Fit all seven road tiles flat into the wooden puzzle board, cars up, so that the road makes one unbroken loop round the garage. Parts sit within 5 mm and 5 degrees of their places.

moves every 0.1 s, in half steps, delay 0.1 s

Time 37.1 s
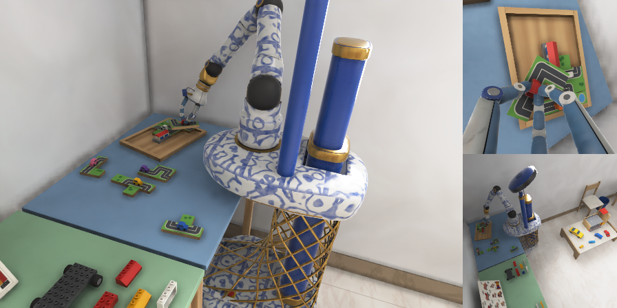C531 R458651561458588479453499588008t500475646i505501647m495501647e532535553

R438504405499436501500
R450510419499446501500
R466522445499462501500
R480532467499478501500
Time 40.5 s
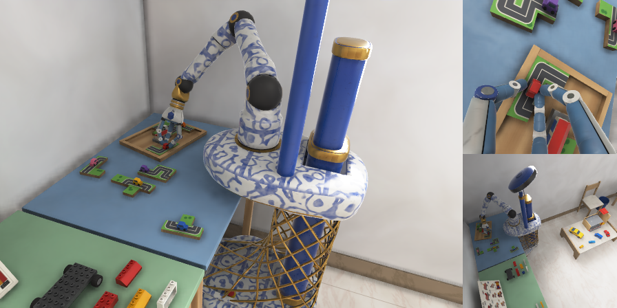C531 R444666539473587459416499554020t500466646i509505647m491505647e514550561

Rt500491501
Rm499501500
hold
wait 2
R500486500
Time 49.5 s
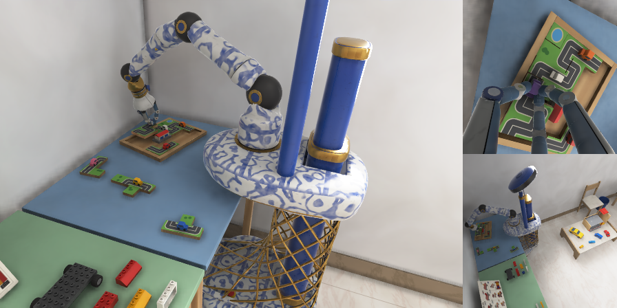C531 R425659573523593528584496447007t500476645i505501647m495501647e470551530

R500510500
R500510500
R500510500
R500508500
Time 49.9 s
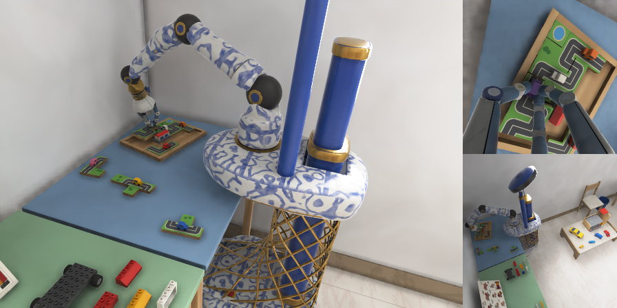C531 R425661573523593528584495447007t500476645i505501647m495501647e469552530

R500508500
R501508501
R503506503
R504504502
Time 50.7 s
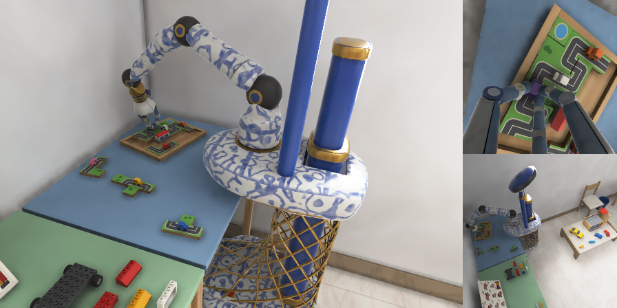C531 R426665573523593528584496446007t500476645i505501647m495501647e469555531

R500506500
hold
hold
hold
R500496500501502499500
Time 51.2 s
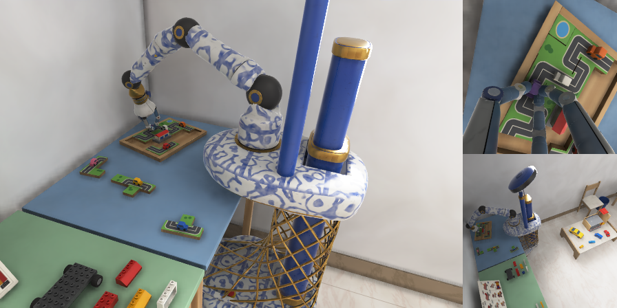C531 R426666573523593528584496446007t500476645i505501647m495501647e468555531

R500496500503502497500
hold
R499502499
hold
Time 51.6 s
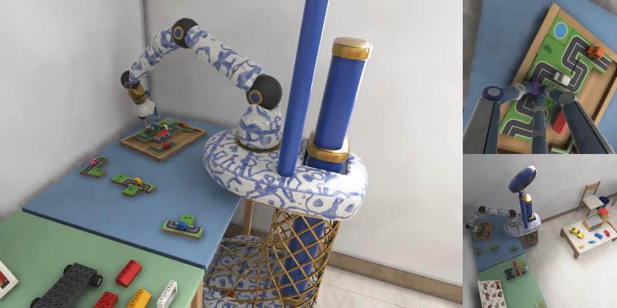C531 R426666573524593529583495445007t500476645i505501647m495501647e468556530

R500502500
hold
hold
R500502500t500487501i502502499m499503499
Rt500487500i505504500m495505500
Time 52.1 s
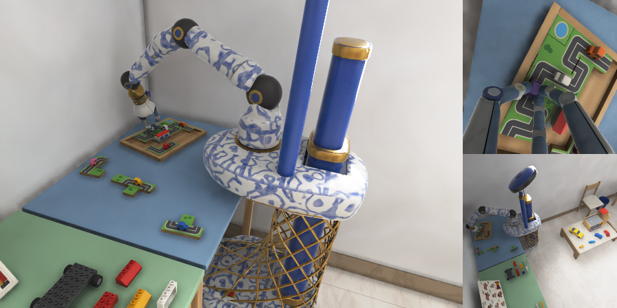C531 R426666573524593529583495445007t500476645i505502647m495501647e468556530

Rt500488500i505505500m495505500
Rt500485499i505504500m495504500
R500498500t500490500m497502500
Rt500494501
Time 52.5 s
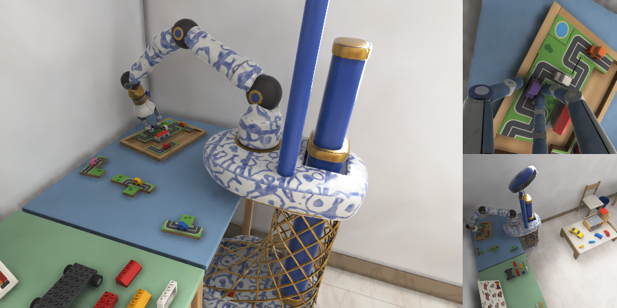C531 R426666573524593529583495445031t500456645i511506646m489506646e468556530

hold
hold
hold
R500486500
R500470500
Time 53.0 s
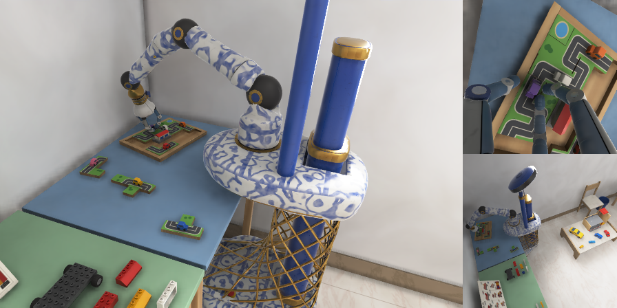C531 R425665573524593529583495445033t500455646i512507646m488507646e468555530

R499452496
R495446486500498500500
R483454464501494507500
R472470436502488520500
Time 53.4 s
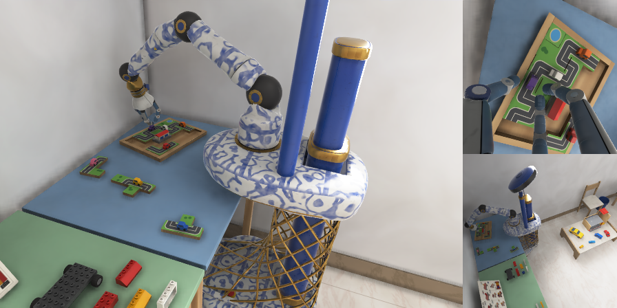C531 R424655570521593530585498447033t500455646i512507646m488507646e470548528

R459486408500482544500
R450494386494476562500e531418442
R446498373489474565500e521434432
R443498367486474553500
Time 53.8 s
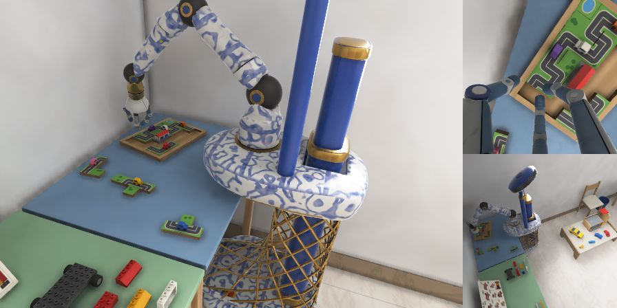C531 R412654548481594528587529460033t500455646i512507646m488507646e475533516

R441500367493480520500
R436500371505486485500
R434502378519494456500
R438502386529498440500
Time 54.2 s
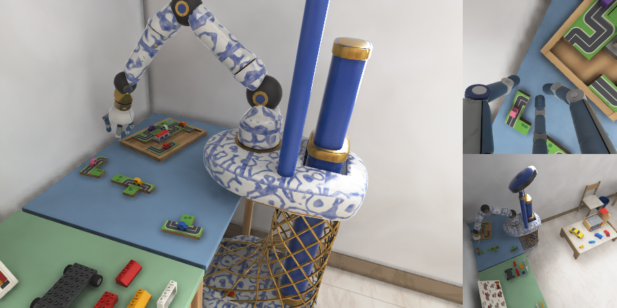C531 R399654522483594529592526471033t500455646i512507646m488507646e467537503

R444504389534498445500
R453510399530496456500
R469522428522496474500
R482532457512496489500
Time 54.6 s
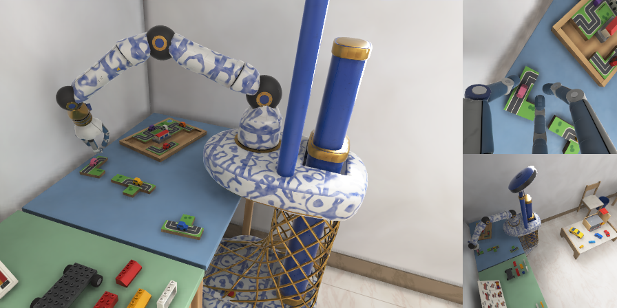C531 R390656502512588547597501475033t500455646i512507646m488507646e453561486

R491532484
R496526496
R499516501
R500508500
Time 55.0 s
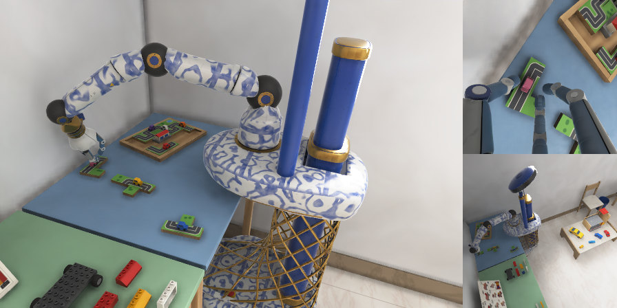C531 R389661500512587548597500476033t500455646i512507646m488507646e451567484

hold
hold
hold
R500506503t500505500i496498500m504498500
R500514503
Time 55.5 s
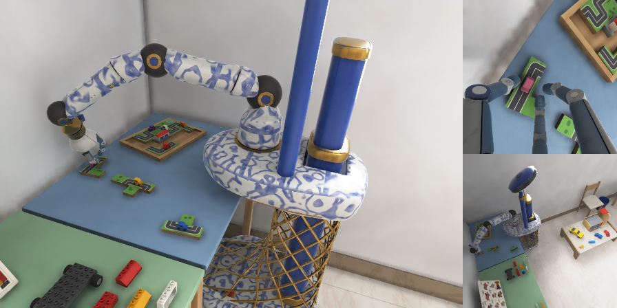C531 R389661500512587548597500476032t500455646i512507646m488507646e451567484

R499522501t500505500i496498500m504498500
R499524501t500505500i496497500m504497500
R500522500t500505500i496497500m504497500
R500516500t500505500i496498500m504497500
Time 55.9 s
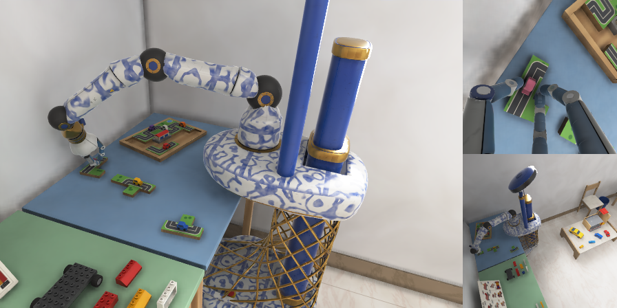C531 R389666500512587548597500476021t500462646i507504647m493504647e450570484

R497510500t500505500
R494506503t500505500m503499499
R494502503t500505500i497499499
R496500501t500505500
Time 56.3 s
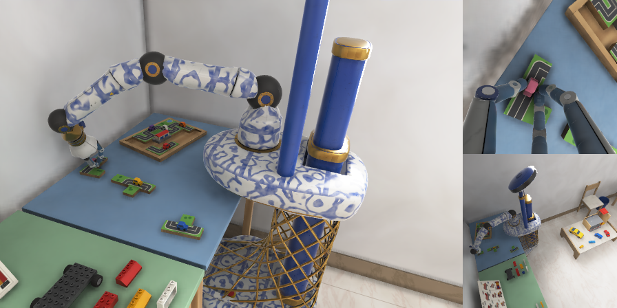C531 R388668500512587548597500476015t500469647i507503648m493502648e450573484

R497500500t500505500
R497500500t500505500
Rt500505500
Rt500503499i492497496m507497496
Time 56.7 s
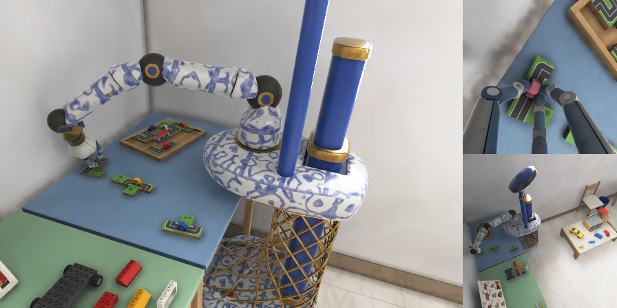C531 R387668500512587548597500476011t500474647i507503648m494503648e450574483

Rt500508496i485492491m515493491
Rt500514494i479489485m521489485
Rt500515494i478488484m522489484
Ri478489484m522489484
R500496500t500515494i477489484m523489484
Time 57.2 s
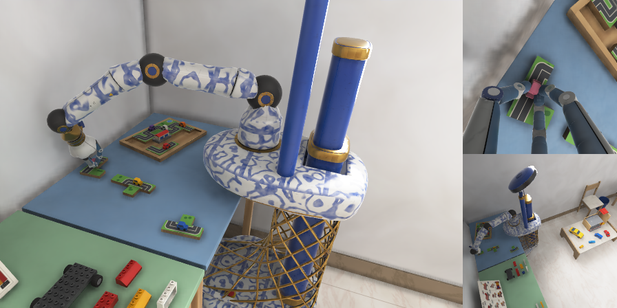C531 R387668500512587548597500476008t500475646i505501647m495501647e450574483

R500482500i477488483m523488483
R500464500t500515493
R501442501
R500430500e510454499
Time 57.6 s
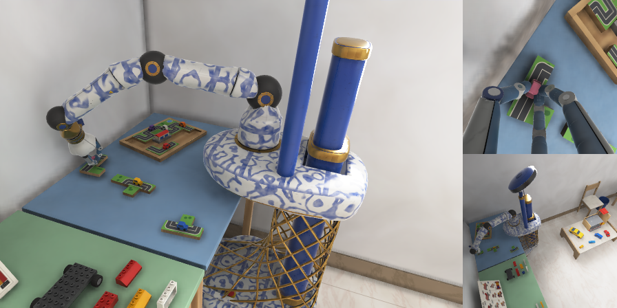C531 R387663500512587548597500476008t500476646i505501647m495501647e451569484

R500436500e512458495
R500450500
R501472501
hold
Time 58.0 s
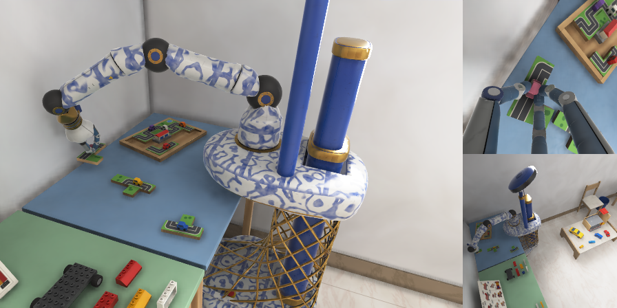C531 R387651500511587548597501476008t500476646i505501647m495501647e452562484

hold
hold
B497498500
B487494500
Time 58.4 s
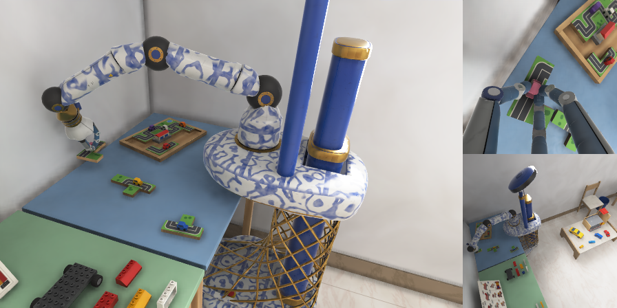C531 R388651501512587548597500476008t500476646i505501647m495501647e453562484

B473489500
B460485500
B451481500
B446479500
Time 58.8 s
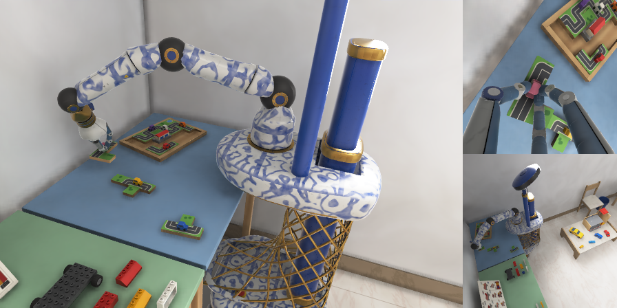C531 R404651501512587548597500476008t500476646i505501647m495501647e469562485

B446478499
B451480499
B460484500
B472489500
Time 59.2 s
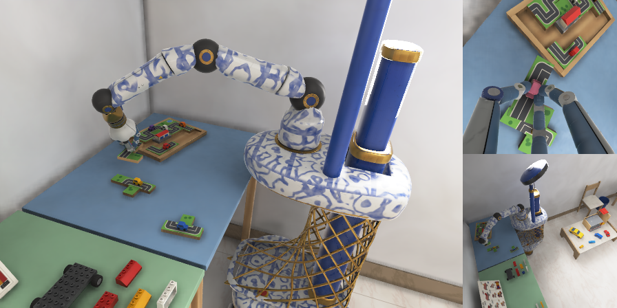C531 R426651503512587548597500476008t500476646i505501647m495501647e491562486

B486495500
hold
hold
hold
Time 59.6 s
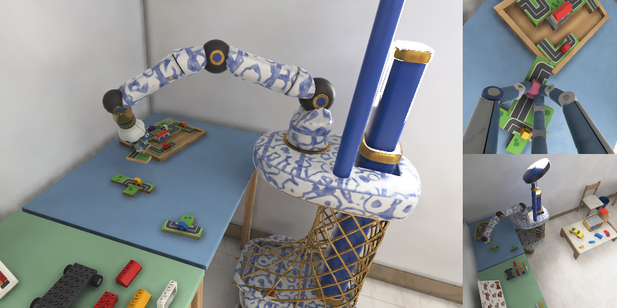C531 R429651503512587548597500476008t500476646i505501647m495501647e495562486

hold
hold
R498500504500496500500
R498498513500490500500
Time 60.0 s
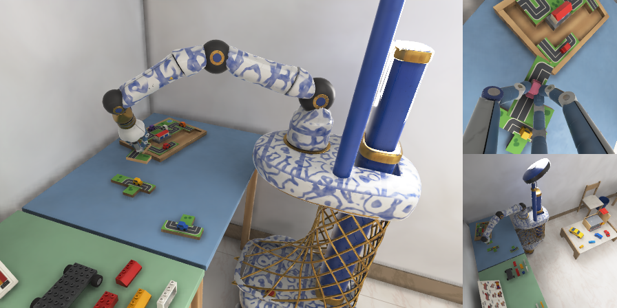C531 R430651504511587549597500477008t500476646i505501647m495501647e495562487

R493498531500474500500
R488500549500458500500
R483498567499442501500
R481498580497432500500
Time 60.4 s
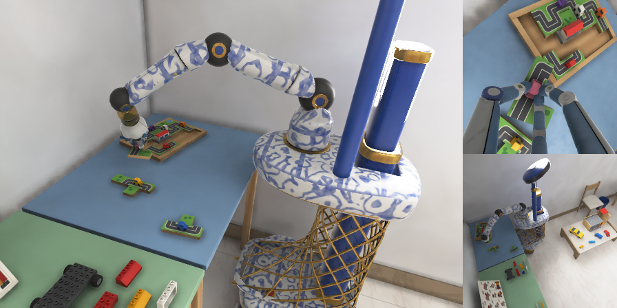C531 R427651513498587550600500505008t500476646i505501647m495501647e497555493

R479498587499426499500
R479498590500424500500
R479498590499424501500
R479498587497426500500
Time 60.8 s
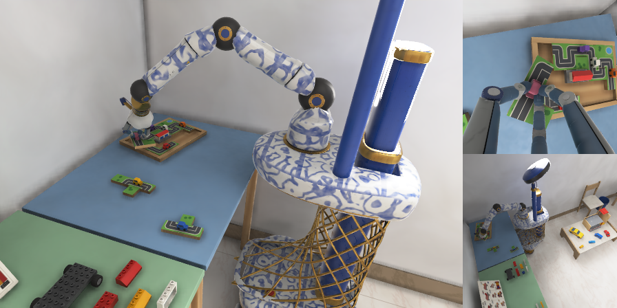C531 R422651531474587541583499555008t500476646i505501647m495501647e503547508

R481502580500434500500
R483508567499446501500
R488518546499464501500
R493524528499480501500
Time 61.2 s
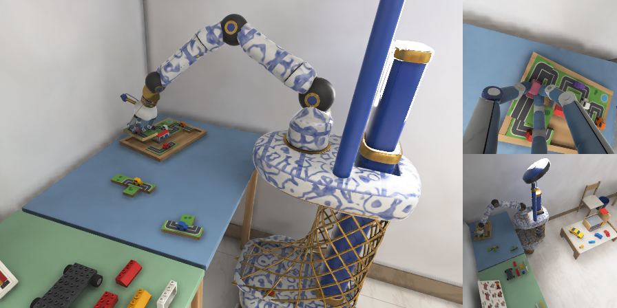C531 R418653545461588528556499583008t500476646i505501647m495501647e508550524

R495522510
R500516503500496500500
R500508500
R500504500
